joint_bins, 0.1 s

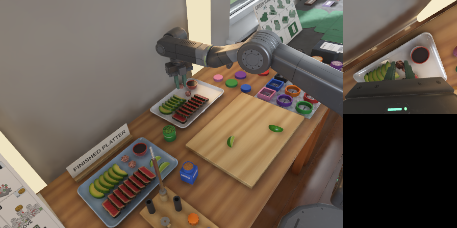R joints -2 82 8 0 90 30, 843 -40 52, -1 0 -100, -48 -88 0, 23. Torso joints 465. Base. Camera 245 641 693, 53 -52 -67, -77 -63 -12

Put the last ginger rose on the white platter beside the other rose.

128 128 128 128 128 128 50 128 128 128 128
